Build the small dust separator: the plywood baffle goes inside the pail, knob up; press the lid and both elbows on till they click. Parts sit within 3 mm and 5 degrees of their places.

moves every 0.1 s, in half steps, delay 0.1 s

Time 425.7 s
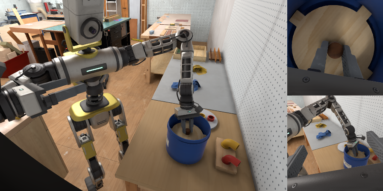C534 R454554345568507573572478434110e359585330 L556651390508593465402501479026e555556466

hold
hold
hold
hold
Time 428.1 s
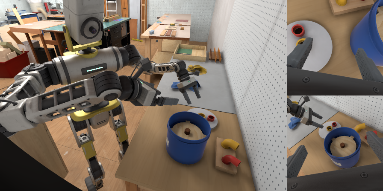C534 R519576364571546553559500420110e411569325 L576639440545575451427500432080e502621514

L533574567488472487500
L537582554489470485500
L539586537489472485500
L537576519490476487500
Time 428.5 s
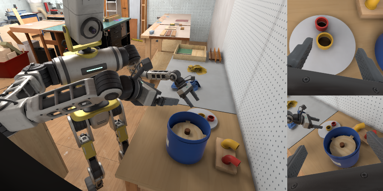C534 R519575364571546552559500419110e411568325 L584656452562565457443500418080e487630509

L533558505493482491500
L520534497498490495500
R500500500 L510514497499496497500
hold
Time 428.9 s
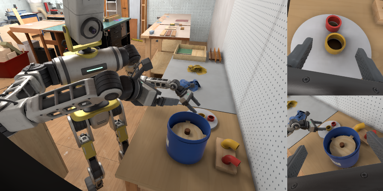C534 R519575364571546552559500419110e411568325 L589665453569561460450500413080e485635503

hold
hold
L510516491
L520532482
L526540478
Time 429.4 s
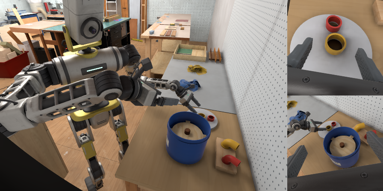C534 R519575364571546552559500419110e411568325 L590667451569560460450500413080e487637501

L528538479
L526532483
L523524486
L512514492
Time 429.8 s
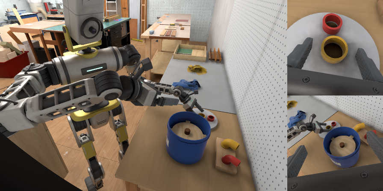C534 R519575364571546552559500419110e411568325 L596675447569561460450500413080e492639496

hold
hold
L500500500500500500460
L500500500500500500460
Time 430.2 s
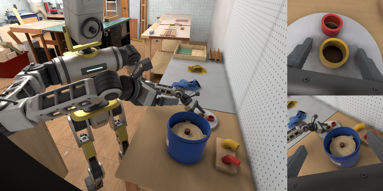C534 R519575364571546552559500419110e411568325 L597676446569560460450500413077e493639496

L500500500500500500460
L500500500500500500490
L500500500500500500490
L500500500500500500490
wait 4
L500478500500504500500
L501456498500508500500
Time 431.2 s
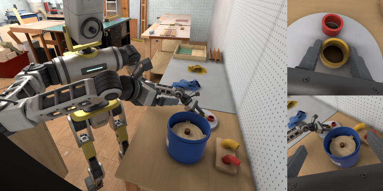C534 R519575364571546552559500419110e411568325 L597676446569561460450500414048e493639497

L502432496500518500500
L501420492500530500500
L503414488500536500500
L502414486500534500500
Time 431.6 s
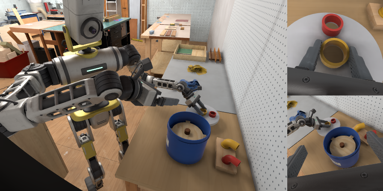C534 R519575364571546552559500419110e411568325 L597661445561561449436500423048e501629507

L500412483500534500500
L498414478500534500500
L494416472500534500500
L488420467498534499500
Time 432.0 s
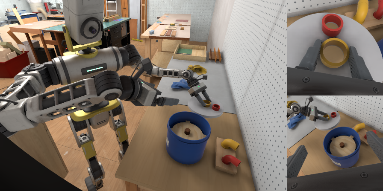C534 R519575364571546552559500419110e411568325 L597643441546561436418500442048e512618512

L482422460498536499500
L476428453500536500500
L470436447500534500500
L462446439498534499500
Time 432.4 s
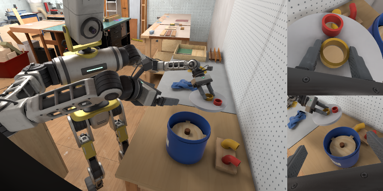C534 R519575364571546552559500419110e411568325 L593626432527561426406500466048e521612511

L455458434498534499500
L450470432500534500500
L446484431500534500500
L443492432500534500500
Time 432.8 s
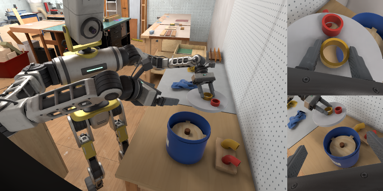C534 R519575364571546552559500419110e411568325 L582618418507561421400500491048e530606508

L441500433500534500500
L441508433500534500500
L442514436498534499500e537464478
L441520437497534501500
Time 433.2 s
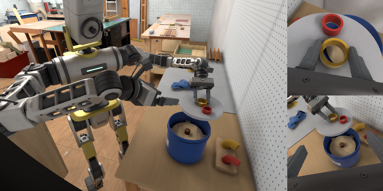C534 R519575364571546552559500419110e411568325 L569619403486561422402500517048e538600503

L445526443499532502500
L450528452500530500500
L461526463498524499500
L473526472498518499500
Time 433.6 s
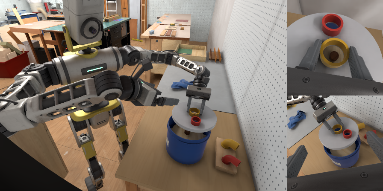C534 R519575363571546552559500419110e411568325 L558625391468561427408500540048e545594496

L483518482500512500500
L492506493
L498500499
hold
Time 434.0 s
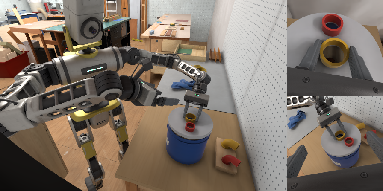C534 R519575364571546552559500419110e411568325 L555628388463561430412500547048e545598493

hold
L500506500
L500514500
L500520500
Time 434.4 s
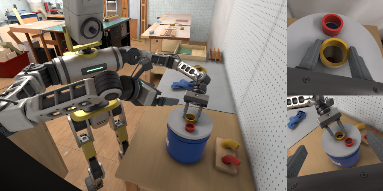C534 R519575364571546552559500419110e411568325 L554629388463561430412500547048e545598493

L500522500
L500522500
L500518500
L499512502
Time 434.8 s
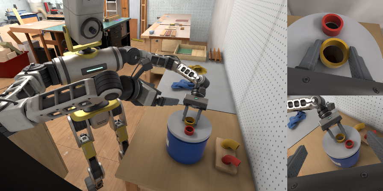C534 R519575364571546552559500419110e411568325 L555634388463560429412500547048e544601492

hold
hold
L499520502504502500500
L499536502508502501500
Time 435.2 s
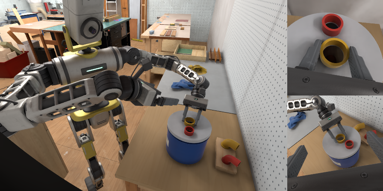C534 R519575364571546552559500419110e411568325 L555634388463560429412500547048e544601492

L501550503511502500500
L500562504513502501500
L500564504
L500560504
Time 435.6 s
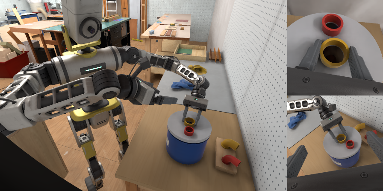C534 R518575364572546552559499419110e411568325 L554634388463560429412500547048e544602491

L508506497502500501500
hold
hold
hold
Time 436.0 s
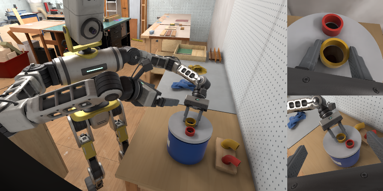C534 R519576364571546552559500419110e411569325 L556634387462560429412500547048e545602491

hold
L498502499
L498498499
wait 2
L499502502
